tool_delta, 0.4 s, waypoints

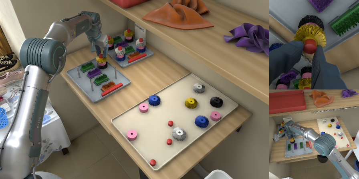R -194 726 1011, 3 94 33, -94 -8 33, 20. Base. Camera 816, -1 70 71, 100 1 0

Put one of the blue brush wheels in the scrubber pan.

R499501499500500500515 B500500500
